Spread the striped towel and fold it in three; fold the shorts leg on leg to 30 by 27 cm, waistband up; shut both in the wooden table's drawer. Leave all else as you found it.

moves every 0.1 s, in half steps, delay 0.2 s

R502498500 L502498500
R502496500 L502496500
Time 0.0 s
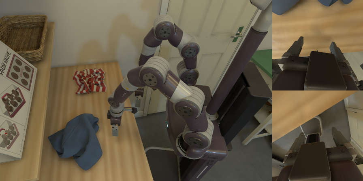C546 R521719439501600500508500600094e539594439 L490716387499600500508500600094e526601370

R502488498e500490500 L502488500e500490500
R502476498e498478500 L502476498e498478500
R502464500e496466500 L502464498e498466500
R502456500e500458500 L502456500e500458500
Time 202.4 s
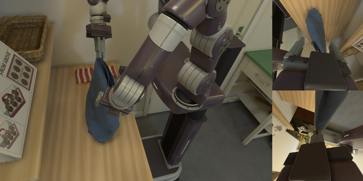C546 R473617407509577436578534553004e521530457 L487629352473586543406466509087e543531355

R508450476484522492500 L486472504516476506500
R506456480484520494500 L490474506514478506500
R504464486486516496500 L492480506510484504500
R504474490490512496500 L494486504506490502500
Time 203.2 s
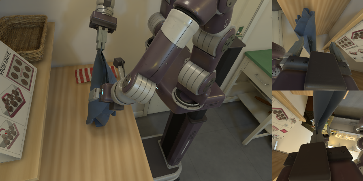C546 R475602398497563422591534524004e532528460 L483620353456576548410463477090e547529357

hold
hold
hold
L502498502
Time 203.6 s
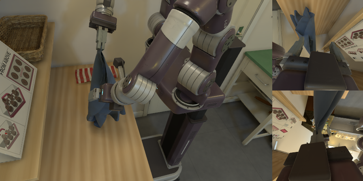C546 R474602398497563422591534524004e532528460 L483620353456576548410463477090e547529357

hold
hold
hold
hold
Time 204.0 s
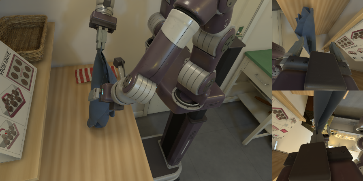C546 R474602398497563422591534524004e532528460 L483620353456576548410463477090e547529357

hold
hold
hold
hold
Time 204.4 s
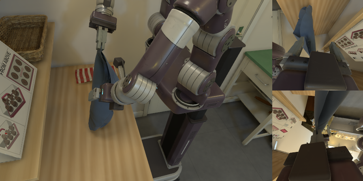C546 R474602398497563422591534524004e532528460 L483620353456576548410463477090e547529357

hold
hold
hold
hold
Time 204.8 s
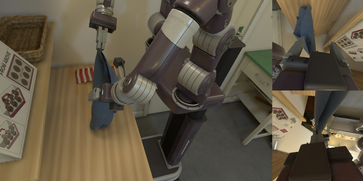C546 R474602398497563422591534524004e532528460 L483620353456576548410463477090e547529357

hold
hold
hold
hold
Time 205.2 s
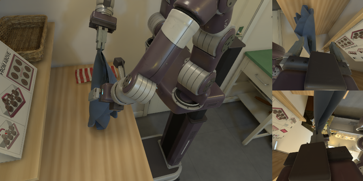C546 R474602398497563422591534524004e532528460 L483620353456576548410463477090e547529357

hold
hold
hold
hold
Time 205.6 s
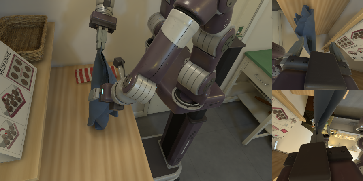C546 R474602398497563422591534524004e532528460 L483620353456576548410463477090e547529357

hold
hold
hold
hold
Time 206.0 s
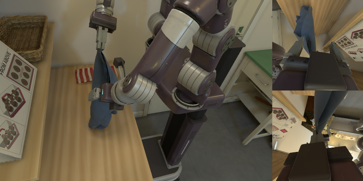C546 R474602398497563422591534524004e532528460 L483620353456576548410463477090e547529357

hold
hold
hold
hold
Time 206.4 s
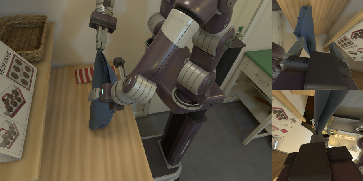C546 R474602398497563422591534524004e532528460 L483620353456576548410463477090e547529357

hold
hold
hold
hold
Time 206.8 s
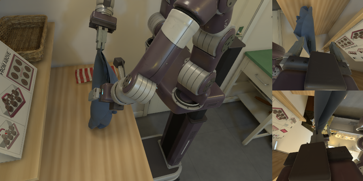C546 R474602398497563422591534524004e532528460 L483620353456576548410463477090e547529357

hold
hold
hold
hold
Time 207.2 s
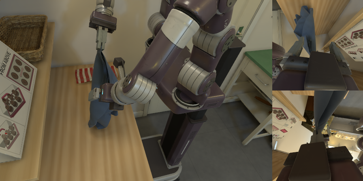C546 R474602398497563422591534524004e532528460 L483620353456576548410463477090e547529357

hold
hold
hold
hold
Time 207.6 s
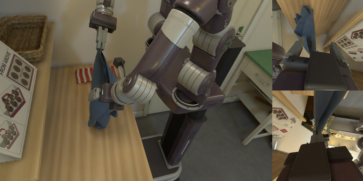C546 R474602398497563422591534524004e532528460 L483620353456576548410463477090e547529357

hold
hold
hold
hold
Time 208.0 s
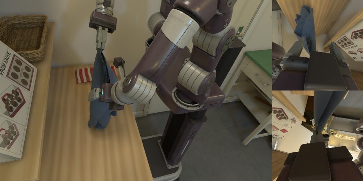C546 R474602398497563422591534524004e532528460 L483620353456576548410463477090e547529357

hold
hold
hold
hold
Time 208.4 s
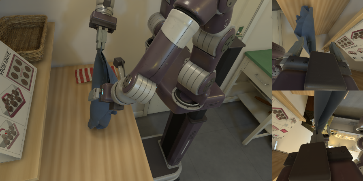C546 R474602398497563422591534524004e532528460 L483620353456576548410463477090e547529357

hold
hold
hold
hold
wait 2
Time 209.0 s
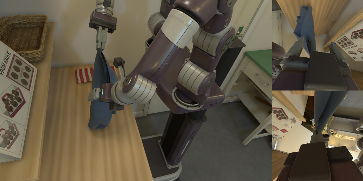C546 R474602398497563422591534524004e532528460 L483620353456576548410463477090e547529357

hold
R500498502500500502500 L502500506502498498500
R500498502504500504500 L504502508504496498500
R498498504506500508500 L506502512506494498500
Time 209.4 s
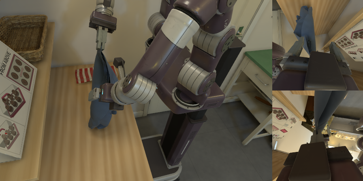C546 R474602398497563422591534524004e532528460 L483620353456576548410463477090e547529357

R496498504510500512500e508494502 L506504514508492498500
R496498506512498514500 L506504518512488498500
R496498506512498516500 L508506520514488496500
R494500506512498516500 L510508520514488496500
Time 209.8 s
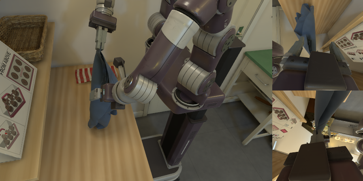C546 R474602398494566425589538526004e533527460 L483621355455575549411465472090e547529357

R494500506514498516500 L508506520512488496500
R494500506514498516500 L508506520512486496500
R494498506514498516500 L508506522512488496500
R494498506514498516500 L508506522514488496500
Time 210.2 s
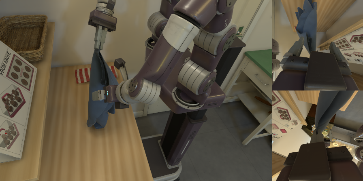C546 R472602399488572432584545532004e536527461 L485623359453571552413471460090e547529357

R494498506514498516500 L506506520514488496500
R494498506514498516500 L506506518514486496500
R494498506514496516500 L508506520512486498500
R494498506514496516500 L508506520512488498500
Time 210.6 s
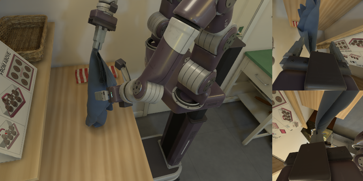C546 R471603400480577439578550538004e538526462 L486624364450568554416478450090e547529357

R494498506514498516500 L508506520514488496500
R494498506514498516500 L506506520514488496500
R492498506514498516500 L508506520512488496500
R494500506514498516500 L508506520512488496500
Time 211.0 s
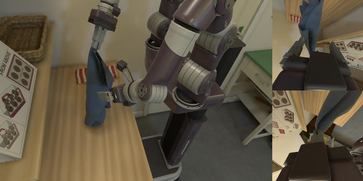C546 R469603401473580447571554545004e539526462 L487626368446564556421486440090e546530357

R494498506514496516500 L508506520512488496500
R494498506512498516500 L506506518512488496500
R494496506510498514500 L506506516510490498500
R496496504508498510500 L504504512508492498500
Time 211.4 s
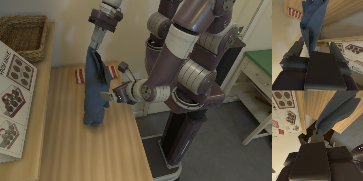C546 R467603402465582455564556552004e540525463 L488627372443560556427494432090e546531357

R498498502506498508500 L504502508506494498500
R500498502
hold
hold
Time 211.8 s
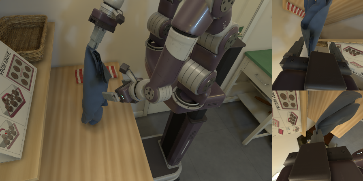C546 R466603403459582459559558557004e540525463 L489629374441558556431500428090e545532357

hold
hold
hold
hold
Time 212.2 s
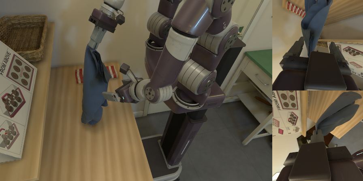C546 R466603403459582460559558557004e540525463 L489629374441558556431500427090e545532357

hold
hold
hold
hold
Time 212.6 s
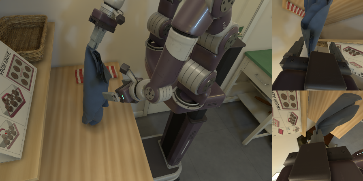C546 R466603403459582460559558557004e540525463 L489629374441558556431500427090e545532357

hold
hold
hold
hold
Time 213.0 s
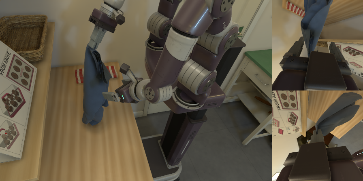C546 R466603403459582460559558557004e540525463 L489629374441558556431500427090e545532357

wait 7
R502498500502496500500 L500498502500502500500
R502498498502494500500 L500498504500502500497
R500498498500490500500 L498498504500504500500
R500498496500488502500 L496498504500504500500
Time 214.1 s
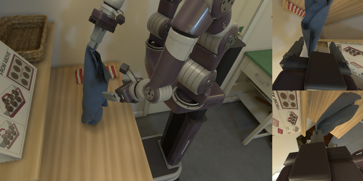C546 R466603403460582459558557558004e540525463 L489629374441558557431500428090e545532357

R500498494500484502500e492496494 L496498506500504500500
R500498494500482502500 L496498508498506500496
R500496494500480500500 L496498506498506500500
R502498494500480500500 L496498506500506500500
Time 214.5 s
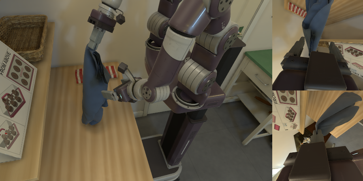C546 R466603402464582456552557563004e539525462 L488628375443558558429500430083e544532357

R502498492500480500500 L496498506500506500500
R502498494500482502500 L496498506498506498496
R502496494500482502500 L496498506498506498500
R502498494500480500500 L496498506500506500500
